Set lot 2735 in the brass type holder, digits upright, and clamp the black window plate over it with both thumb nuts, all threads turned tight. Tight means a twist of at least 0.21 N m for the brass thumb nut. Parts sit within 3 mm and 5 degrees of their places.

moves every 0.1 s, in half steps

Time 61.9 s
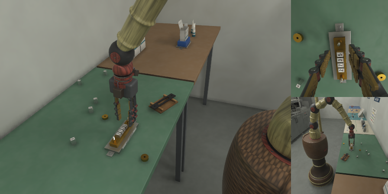C534 R474633416489599506589512456050e542487381

R578438582520522538500
R595464602521526533500e581464510
R600490611514528519500
R600500613502530499500
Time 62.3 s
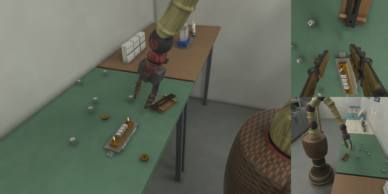C534 R493626436472594521575535444050e561478382

R601514609488530483500
R602530604474528470500
R587542584469524468500
R560544557471516469500
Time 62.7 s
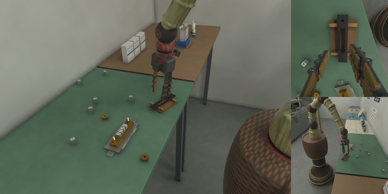C534 R511633455492599507568510427050e561483397

R531532526480508477500
R513514507
hold
R503496497500500500500
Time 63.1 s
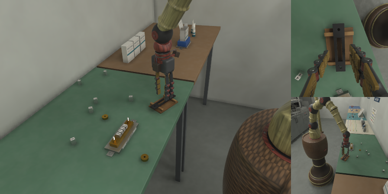C534 R514636457500600500567500426050e558487403

hold
hold
hold
hold
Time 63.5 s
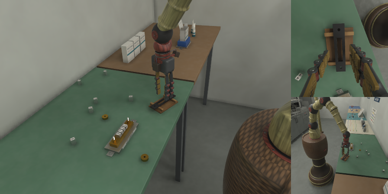C534 R514636457500600500567500426050e558488404

R501512497500500500494
R501526497
R501534497
R502530499
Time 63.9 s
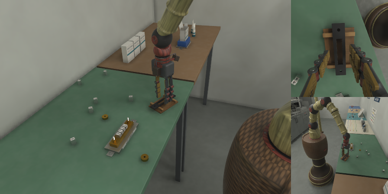C534 R513642457500600500567499426047e556490406

R502522499
R502514499503498501493
hold
R503498497500500500500
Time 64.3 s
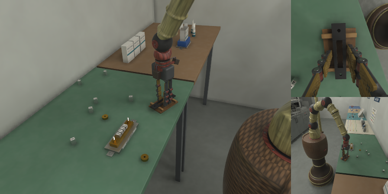C534 R513645457500600500567500426037e555492407

R502496499
R502498499500500500487
hold
hold
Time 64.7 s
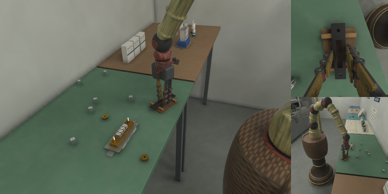C534 R513645457500600500567500426030e555493407

hold
hold
R502496499500500500493
R502496499500500500504
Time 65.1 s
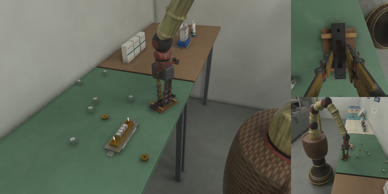C534 R513645457500600500567500426029e555493407

hold
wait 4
R498474494
R489452485500496500500
R467428460500490500500
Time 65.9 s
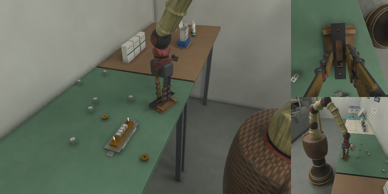C534 R512639455500600500569500427029e556490405

R446426433500484500500
R424446411500480500500
R411474398498476501500
R408494393498474501500
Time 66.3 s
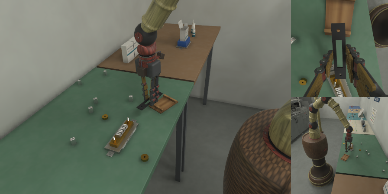C534 R496630437501600501578500438029e552484393

R406498395498472501500
R410498394498474501500
R413498395499476503500
R422504405497478503500
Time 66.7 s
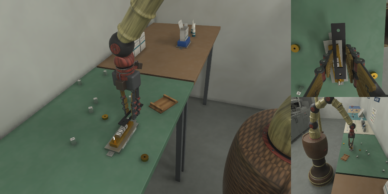C534 R477631416501600501588500453029e543485383

R436512422496482501500
R458514452498488501500
R480512477
R496504493499498503500
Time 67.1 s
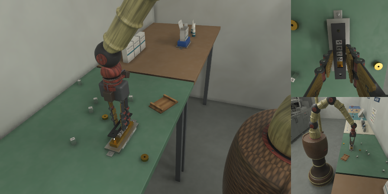C534 R468634407501600501591500459029e537489379

hold
hold
hold
R502502499
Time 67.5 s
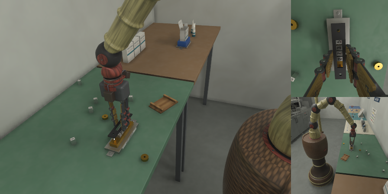C534 R469634407500600500591500460029e536489379

R502508499
R502508499
R503506501
R503502501
